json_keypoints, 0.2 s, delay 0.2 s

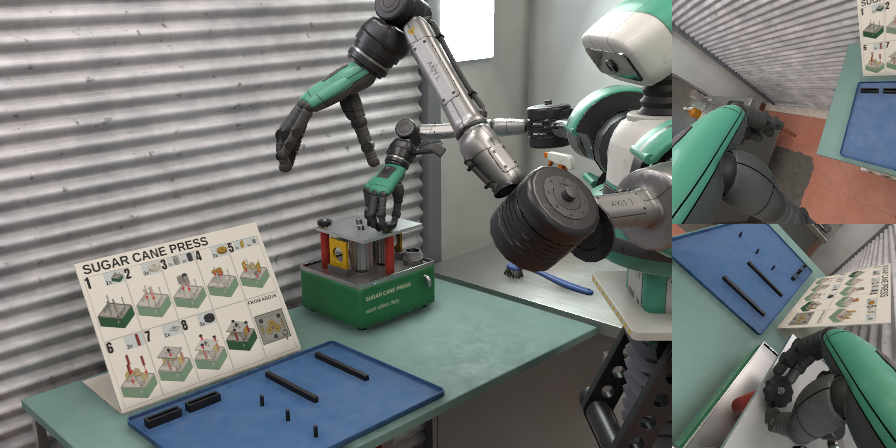R 442 -531 229, 1 -1 -100, 60 80 0, 34, tips 13 22 124, 24 71 125, 6 70 125, -10 40 61, -22 40 55. L 504 207 526, 0 0 -100, -100 0 0, 96, tips 15 12 123, 21 -106 124, 4 -106 125, -13 -107 122, -28 -104 102. Base. Camera 403 1315 739, 8 -96 -26, -100 -8 -4
{"right": {"points": [441.0, -530.0, 349.2, 425.5, -552.5, 229.3, 457.8, -509.7, 229.1], "thumb": [12.9, 22.0, 124.3], "index": [23.8, 71.2, 125.4], "middle": [5.8, 70.1, 125.4], "ring": [-10.0, 40.3, 61.5], "little": [-21.9, 40.1, 55.5]}, "left": {"points": [504.0, 207.3, 646.4, 445.9, 207.0, 526.4, 561.9, 207.2, 526.4], "thumb": [15.1, 12.0, 123.1], "index": [21.1, -105.7, 124.2], "middle": [4.0, -106.2, 125.3], "ring": [-12.5, -106.9, 121.5], "little": [-28.1, -104.4, 102.2]}, "base": [0.0, 0.0, 0.000]}

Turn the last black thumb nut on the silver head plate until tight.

{"right": {"points": [442.5, -530.4, 348.9, 440.9, -546.6, 229.0, 444.0, -514.8, 228.9], "thumb": [14.7, 29.5, 123.5], "index": [23.5, 65.1, 125.2], "middle": [6.4, 64.8, 125.4], "ring": [-10.0, 40.4, 66.4], "little": [-20.8, 39.2, 59.4]}, "left": {"points": [504.7, 207.7, 646.1, 446.5, 207.4, 526.2, 562.5, 207.6, 526.0]}, "base": [0.0, -0.1, -0.001]}
